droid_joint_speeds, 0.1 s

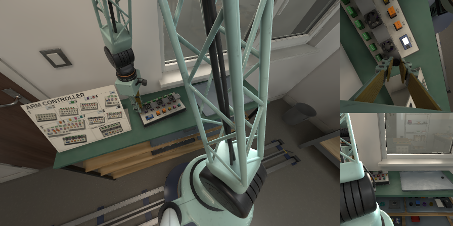R joints -25 26 130 0 25 142, 538 236 924, 0 0 -100, -89 45 0, 22. Torso joints 76. Base. Camera 49 187 1495, 55 -18 -82, -31 -95 0

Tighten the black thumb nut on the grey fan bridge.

[0.00, 0.00, 0.00, 0.00, 0.00, 0.00, 0.92, 0.000, 0.000, 0.000, 0.00]
